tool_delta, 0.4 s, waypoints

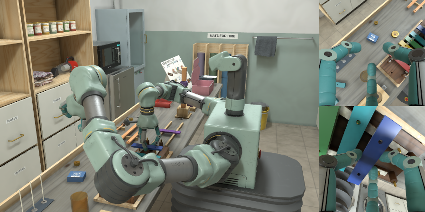R -54 578 1253, 0 100 0, 31 0 95, 30, tips 0 -27 147, 17 13 145, -16 12 145. L -263 339 948, -32 67 67, 63 -37 68, 43, tips 0 30 147, 26 -15 146, -25 -15 147. Base. Camera 665, 0 30 95, 100 1 0

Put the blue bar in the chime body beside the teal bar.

R499502502501501500485t500509497i497495499m504495498 L500500500500500500501t500500500i500499500m500500500 B500500500
